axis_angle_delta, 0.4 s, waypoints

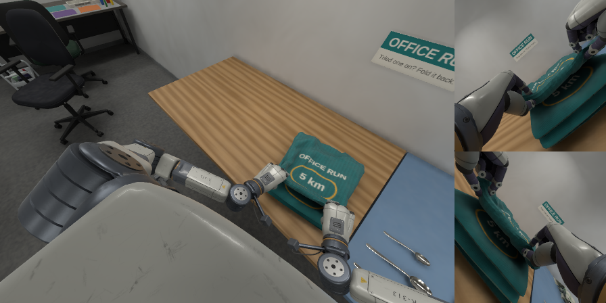R 474 -110 98, 69 -2 -72, 68 36 64, 0, tips 23 42 123, 16 56 125, 7 46 62, -10 43 56, -22 42 51. L 476 68 96, 66 -17 -73, -69 25 -68, 0, tips 13 -39 123, 17 -56 125, 7 -45 62, -10 -43 55, -22 -42 51. Base. Head 39 54. Camera 107 46 690, 46 37 -81, 63 -78 0

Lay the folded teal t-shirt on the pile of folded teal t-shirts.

right position: -0.6 -0.2 -0.3; rotation: 0.62 -0.78 0.00 1.0; thumb: -0.3 3.1 -1.8; index: 0.8 -3.6 -2.2; middle: 0.0 0.0 0.0; ring: 0.0 0.0 0.0; little: 0.1 -0.1 0.1
left position: -0.5 -0.1 -0.3; rotation: -0.11 -0.99 0.01 0.9; thumb: 0.8 -3.4 -1.9; index: 0.7 3.4 -2.1; middle: 0.0 0.0 0.0; ring: -0.1 0.1 0.0; little: 0.1 0.1 0.1
base: 0.0 0.0 0.0
